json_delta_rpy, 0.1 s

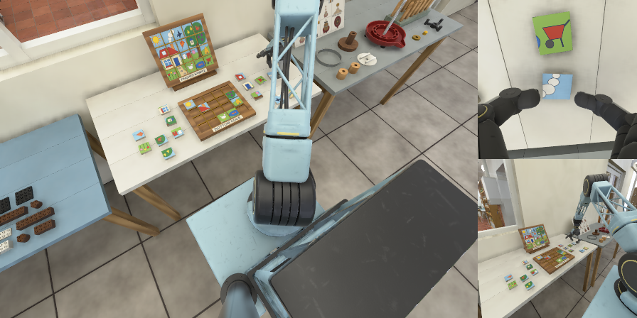R 676 -509 34, 5 0 -100, 99 -14 5, 47, tips 0 -36 158, 30 125 157, 0 34 160, -30 124 158. Camera -7 168 804, 38 -25 -89, -55 -83 0

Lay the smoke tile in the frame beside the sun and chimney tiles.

{"arm": {"position": {"x": 0.1, "y": 0.3, "z": -4.7}}}
